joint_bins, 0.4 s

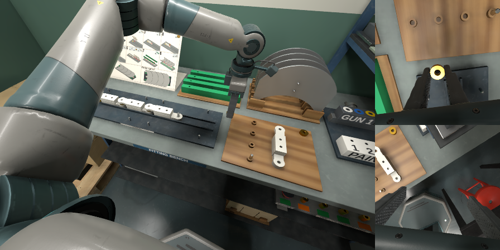R joints 129 54 -90 125 -58 106 -73, 419 -283 312, 7 -10 -99, -54 -84 4, 128. L joints 109 23 -112 97 -73 74 -14, 611 80 85, 0 -1 -100, -99 -13 0, 28. Torso joints 548. Base. Head 26 48. Camera 126 33 512, 61 29 -74, 43 -90 0

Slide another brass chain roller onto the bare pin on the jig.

128 128 128 128 128 128 128 255 139 172 117 160 121 128 115 0 128 128 128 128 128 128
